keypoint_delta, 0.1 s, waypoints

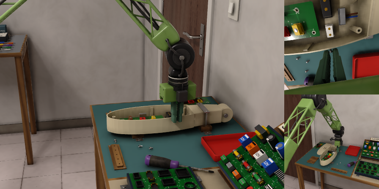R 117 556 1183, 0 100 0, 95 0 31, 9. Base. Camera 1414, 0 36 93, 100 0 0

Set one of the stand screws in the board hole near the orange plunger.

R500491503504501502495501499 B500500500
